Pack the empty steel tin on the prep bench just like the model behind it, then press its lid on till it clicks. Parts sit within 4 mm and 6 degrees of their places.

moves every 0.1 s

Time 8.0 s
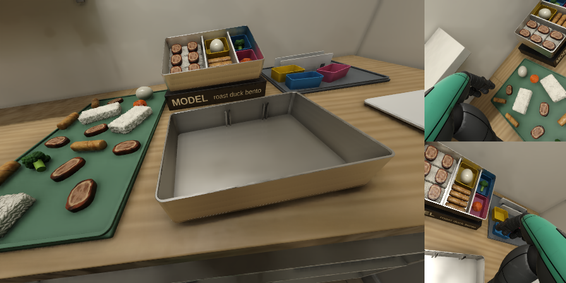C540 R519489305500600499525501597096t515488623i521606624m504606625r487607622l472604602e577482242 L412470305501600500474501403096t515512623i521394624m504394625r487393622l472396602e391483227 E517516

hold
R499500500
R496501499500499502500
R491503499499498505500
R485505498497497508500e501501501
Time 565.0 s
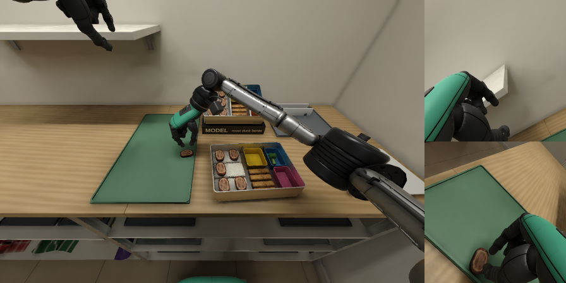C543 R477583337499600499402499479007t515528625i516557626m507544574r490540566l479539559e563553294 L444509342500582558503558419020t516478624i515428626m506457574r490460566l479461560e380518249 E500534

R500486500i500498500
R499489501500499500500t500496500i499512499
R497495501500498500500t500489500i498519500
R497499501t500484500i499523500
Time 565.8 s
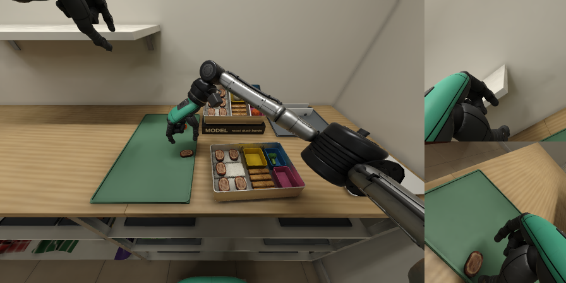C543 R476579337499600499403499477039t515510625i515584625m507544574r490540566l479539559e561551295 L444509342500582558503558419020t516478624i515428626m506457574r490460566l479461560e380518250 E500534

hold
Rt500499500
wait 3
R502506500
R504513500500501501500
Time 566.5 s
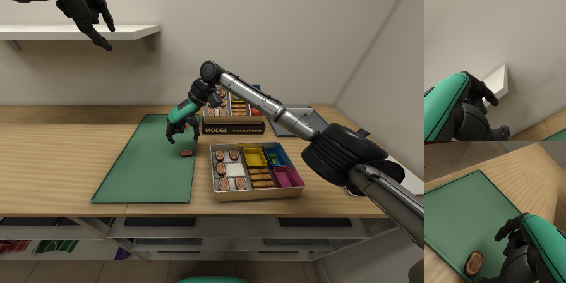C543 R476580337499600499403499477041t515508624i515585625m507544574r490540566l479539559e562551295 L444509342500582558503558419020t516478624i515428626m506457574r490460566l479461560e380518250 E500534

R504520499
R502523499
R500524499
R499523500
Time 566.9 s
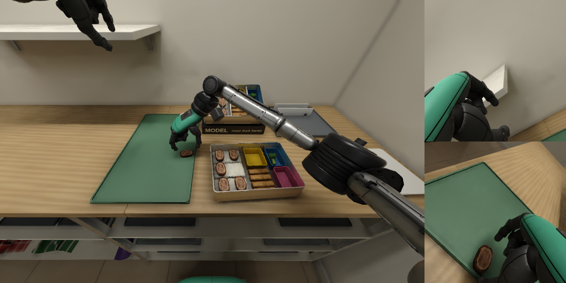C543 R477589337498600499402498478041t515508624i515585625m507544574r490540566l479539559e563556293 L444509342500582558503558419020t516478624i515428626m506457574r490460566l479461560e380518250 E500534

R500518500
R500513500
hold
hold
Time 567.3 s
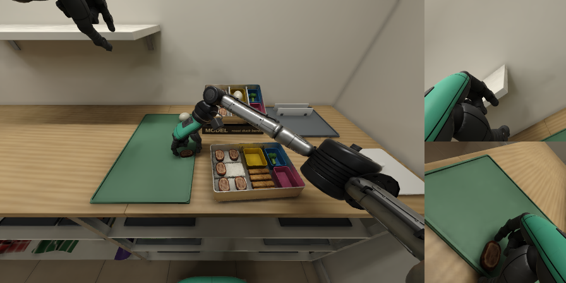C543 R477595337498600499402498478041t515508624i515585625m507544574r490540566l479539559e563559293 L444509342500582558503558419020t516478624i515428626m506457574r490460566l479461560e380518250 E500534

R500500499
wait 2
R500501500
Rt500503500i500497500
Rt500505500i500494500
hold
